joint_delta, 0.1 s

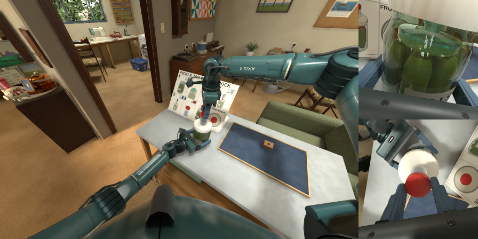R joints 106 33 -110 83 -75 81 146, 529 -177 1025, -1 1 -100, 99 -16 -1, 40. L joints 32 -5 -49 52 -53 24 -109, 534 -185 860, 43 -90 -8, -90 -43 0, 96. Torso joints 435. Base. Camera 113 -9 1370, 74 -8 -67, -11 -99 0

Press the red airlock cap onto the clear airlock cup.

R493499498499495493500492 L501499500498500501501491 B500500500
